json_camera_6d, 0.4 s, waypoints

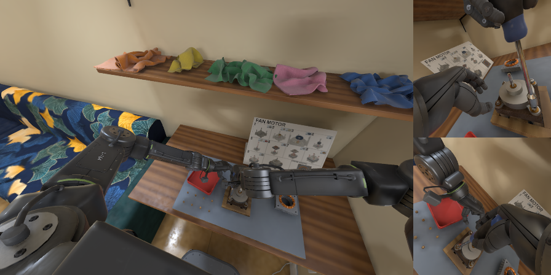R 106 173 534, -10 73 67, 8 -67 74, 19, tips 12 22 104, 20 52 105, 5 56 105, -8 36 46, -18 35 43. L 107 194 671, 42 75 51, -87 50 -2, 26, tips 12 -20 104, 20 -59 106, 5 -58 105, -8 -34 55, -18 -33 50. Base. Camera 752, 0 -70 -71
{"right": {"position": [0.106, 0.173, 0.534], "rotation": [-0.992, -0.126, -0.013, 0.075, -0.670, 0.738], "gripper": 0.019, "thumb": [0.012, 0.022, 0.104], "index": [0.020, 0.052, 0.105], "middle": [0.005, 0.056, 0.105], "ring": [-0.008, 0.036, 0.046], "little": [-0.018, 0.035, 0.043]}, "left": {"position": [0.107, 0.194, 0.671], "rotation": [0.270, 0.431, -0.861, -0.867, 0.497, -0.023], "gripper": 0.026, "thumb": [0.012, -0.020, 0.104], "index": [0.020, -0.059, 0.106], "middle": [0.005, -0.058, 0.105], "ring": [-0.008, -0.034, 0.055], "little": [-0.018, -0.033, 0.050]}, "base": [0.000, 0.000, 0.000]}

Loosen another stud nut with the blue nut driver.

{"right": {"position": [0.105, 0.177, 0.539], "rotation": [-0.993, -0.118, -0.018, 0.066, -0.669, 0.740], "gripper": 0.005, "thumb": [0.013, 0.032, 0.102], "index": [0.020, 0.051, 0.105], "middle": [0.005, 0.050, 0.103], "ring": [-0.009, 0.035, 0.047], "little": [-0.018, 0.035, 0.043]}, "left": {"position": [0.107, 0.194, 0.671], "rotation": [0.270, 0.431, -0.861, -0.867, 0.497, -0.023], "gripper": 0.026, "thumb": [0.012, -0.020, 0.104], "index": [0.020, -0.059, 0.105], "middle": [0.005, -0.059, 0.105], "ring": [-0.008, -0.034, 0.056], "little": [-0.018, -0.033, 0.049]}, "base": [0.000, 0.000, 0.000]}
